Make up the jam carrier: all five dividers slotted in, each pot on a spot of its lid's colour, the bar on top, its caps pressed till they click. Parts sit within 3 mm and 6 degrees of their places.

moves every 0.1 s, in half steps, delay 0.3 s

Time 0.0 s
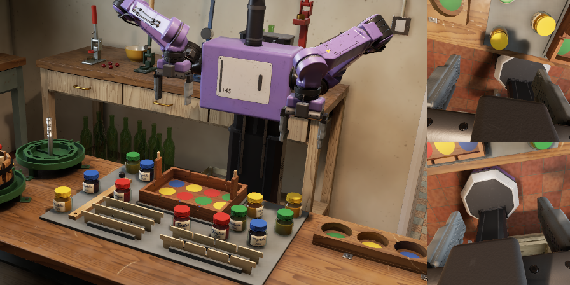C522 R475634674500600500408500539094e430570745 L568638605500600500408500539094e624570666

hold
R500494500 L500494500
R500480500e500482500 L500480500e500482500
R500464500e500464500 L500464500e500464500
R500452500e500450500 L500452500e500450500
R501456502e499452498 L501454502e500452500
R501470502e500466500
R500484500e500482500 L500484500
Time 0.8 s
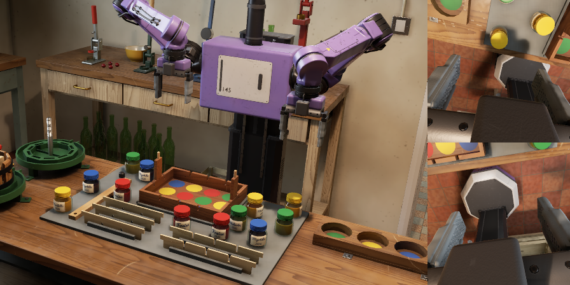C522 R475632674500600500408500539094e431568745 L568636605500600500408500539094e624568666

hold
hold
hold
hold
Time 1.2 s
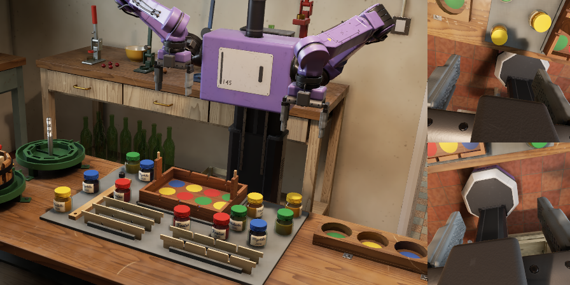C522 R475626674500600500408500539094e430562745 L568630605500600500408500539094e624562666

hold
B508500493
B523500480
R496502497 B539499465
L490506489 B550498456
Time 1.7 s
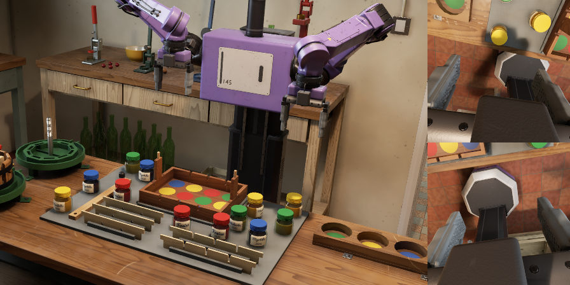C522 R475626674500600500408500539094e431562745 L568630605500600500408500539094e624562666

B553498453
L492502497 B549498458
B538499467
B522499481
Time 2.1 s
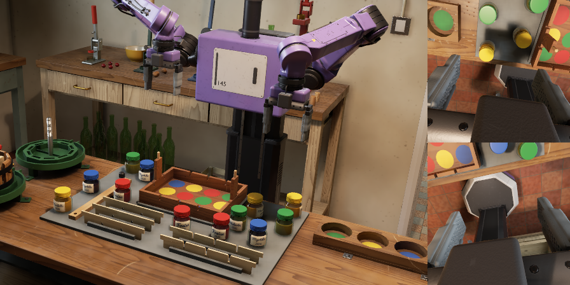C522 R464626669500600500411500546094e425562742 L551630592500600500411500546094e611562648

L509494509 B507500489
L510496507 B499500481
L507496506 B498500463
B499500445
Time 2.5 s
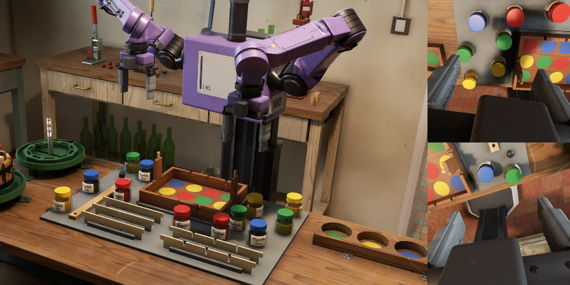C522 R447627662500600500416500555094e417562740 L526631576501600500416500555094e593562626

R491502500 L489500501 B500500436
B501500434
B501500440
B500500453
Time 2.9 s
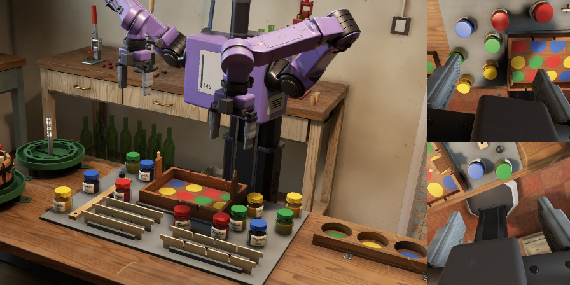C522 R444626671500600500422500562094e419562750 L515630579500600500422500562094e585562622

B499500471
L505500497
R503500496 L505502496
hold
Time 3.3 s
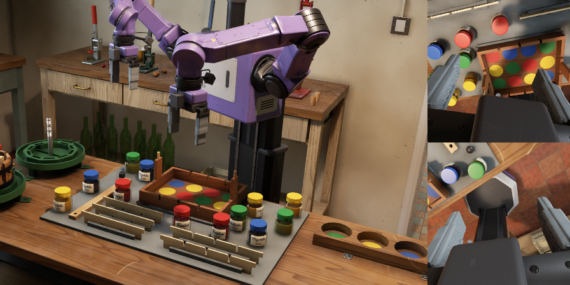C522 R434626687500600500433500574094e424562769 L488630584501600500433500574094e565562615

hold
R500500500
hold
hold
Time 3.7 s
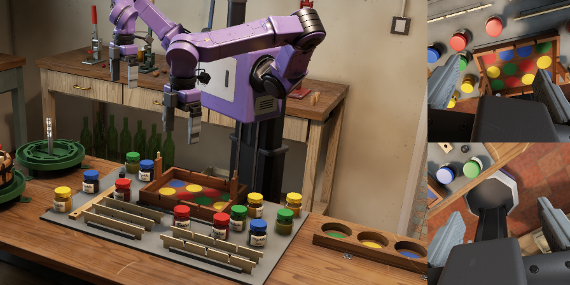C522 R434626688500600500435500576094e425562771 L486630585500600500435500576094e564562614

hold
L510520489500514500460
L520540477500528500460
L531560468500540500460
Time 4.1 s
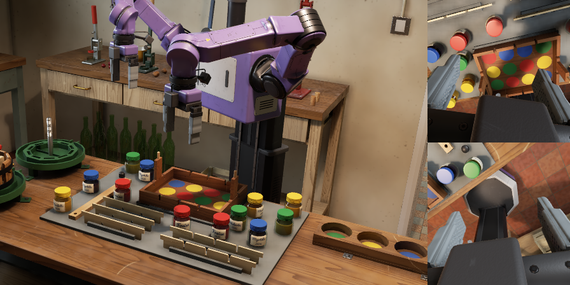C522 R434626688500600500435500576094e425562771 L486630585500600500435500576094e564562614

L537570461501546502468
L540574459500550500500
L540574459500550500500e533558467
L540574459500550500500
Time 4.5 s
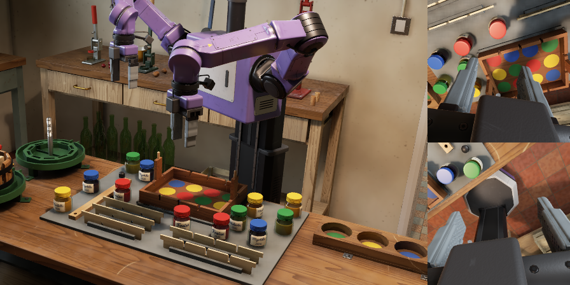C522 R434626688500600500435500576094e425562771 L489636582500600500445500584023e567566611

L540574459500550500500
L540574457500552500500
L540574457500552500500
L540576457498552501500
